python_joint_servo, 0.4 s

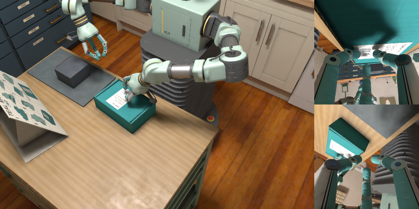R joints 98 60 -76 116 -93 96 26, 422 -192 171, 5 50 -87, -100 -5 -8, 23, tips 0 -20 146, 17 9 147, -17 10 147. L joints 112 33 -113 109 -74 48 73, 469 9 97, 2 -58 -81, 93 32 -20, 29, tips 0 23 146, 19 -11 147, -20 -11 147. Torso joints 225. Base. Camera 1082 609 1031, -51 -38 -77, -58 81 -1
right.servo_j([1.718, 1.051, -1.321, 2.026, -1.617, 1.674, 0.459])
right.gripper.move(0.023)
right.move_thumb(0.000, -0.020, 0.146)
right.move_index(0.017, 0.009, 0.147)
right.move_middle(-0.017, 0.010, 0.147)
left.servo_j([1.954, 0.571, -1.972, 1.909, -1.285, 0.830, 1.270])
left.gripper.move(0.029)
left.move_thumb(0.000, 0.023, 0.146)
left.move_index(0.019, -0.011, 0.147)
left.move_middle(-0.020, -0.011, 0.147)
torso.move(0.225)
base.move(0.000, 0.000, 0.000)

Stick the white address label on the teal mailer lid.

right.servo_j([1.718, 1.050, -1.322, 2.026, -1.617, 1.675, 0.459])
right.move_thumb(0.000, -0.020, 0.147)
left.servo_j([1.983, 0.589, -1.951, 1.899, -1.256, 0.884, 1.230])
left.gripper.move(0.030)
left.move_thumb(0.000, 0.024, 0.146)
left.move_index(0.020, -0.011, 0.147)
